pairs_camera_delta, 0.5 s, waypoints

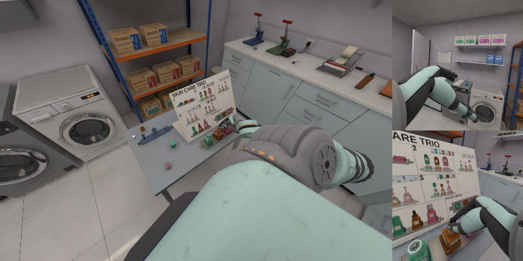R 139 -27 726, -57 33 75, 32 -76 57, 3, tips 13 27 105, 14 48 106, 6 38 54. L -518 288 3, -9 -40 91, 91 35 24, 81, tips 13 10 103, 18 -89 104, 3 -89 105. Base. Head -49 51. Camera 656, 0 -63 -78

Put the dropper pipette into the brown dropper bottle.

R: position x=-1 y=+3 z=+4 rotation rx=+0.1 ry=+0.0 rz=+0.0 grip=-3 thumb thumb_x=+1 thumb_y=+10 thumb_z=-3 index index_x=+1 index_y=-9 index_z=-3 middle middle_x=+0 middle_y=+0 middle_z=+0 | L: position x=+0 y=+0 z=+0 | base forward=+0 left=+0 turn_left=+0.0 | head pan=+0.1 tilt=+0.0
